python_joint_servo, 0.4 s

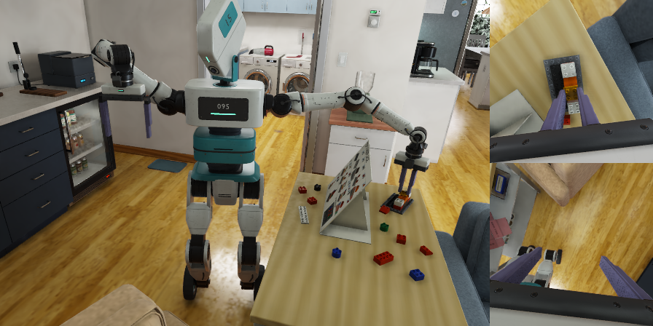R joints -21 135 40 97 -48 94 -147, 407 -303 394, 0 0 -100, 0 -100 0, 128. L joints 26 101 -76 46 -45 65 -102, 149 804 77, 0 0 -100, 63 78 0, 25. Torso joints 348. Base. Camera 1542 114 812, -91 -1 -41, -3 100 3
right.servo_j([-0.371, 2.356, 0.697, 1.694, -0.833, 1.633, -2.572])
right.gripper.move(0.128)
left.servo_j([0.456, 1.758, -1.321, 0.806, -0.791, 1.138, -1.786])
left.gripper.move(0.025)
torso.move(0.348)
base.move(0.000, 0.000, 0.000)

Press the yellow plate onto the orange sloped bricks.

left.servo_j([0.455, 1.733, -1.340, 0.785, -0.775, 1.122, -1.798])
left.gripper.move(0.000)
